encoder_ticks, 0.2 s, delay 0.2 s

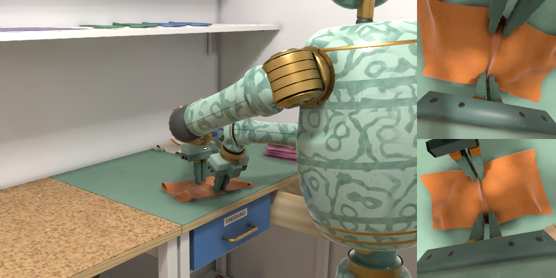R joints 53 -7 -74 82 57 -118 118, 460 97 817, 42 -3 -91, -7 -100 0, 11. L joints 72 14 -75 66 96 -104 -102, 558 91 814, 0 -1 -100, 6 100 -1, 5. Torso joints 307. Base. Camera -598 1001 1312, 75 -61 -24, -63 -78 0
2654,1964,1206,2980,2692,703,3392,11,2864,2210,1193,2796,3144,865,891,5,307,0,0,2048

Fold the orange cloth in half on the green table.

2653,1966,1204,2978,2689,710,3389,5,2861,2210,1193,2794,3141,868,886,0,307,0,0,2048
